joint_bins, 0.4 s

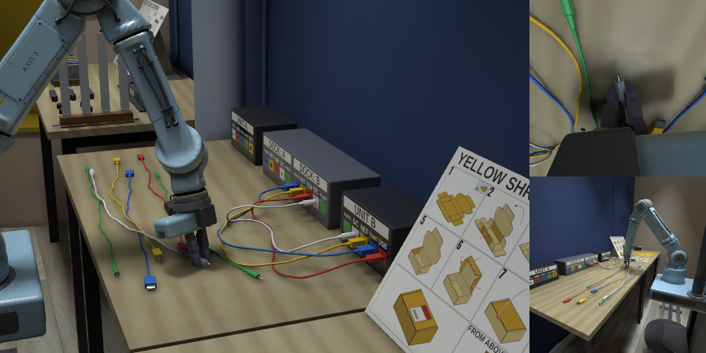R joints -13 33 -27 129 6 15 42, 466 -101 14, 11 -23 -97, -90 -43 0, 10. Torso joints 407. Base. Camera 127 -1364 608, 32 89 -32, 94 -34 0

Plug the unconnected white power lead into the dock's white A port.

130 126 128 132 128 125 127 0 128 128 128 128
